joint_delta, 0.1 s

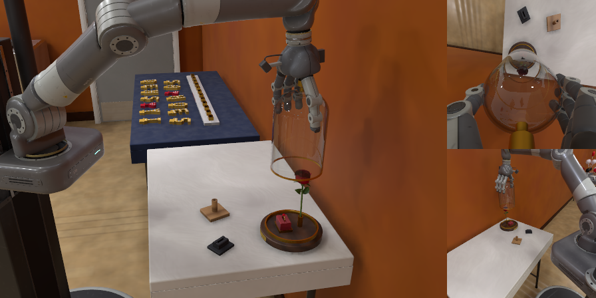R joints 18 48 56 54 -72 106 -127, 752 91 376, 10 4 -99, -47 88 -1, 133, tips 0 -77 176, 30 72 178, 0 79 178, -30 72 178. Torso joints 769. Camera 754 -898 725, -18 89 -42, 98 20 0

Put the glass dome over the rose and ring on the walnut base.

R503500502505502495504485t500514502i500492501m500493501r500492501
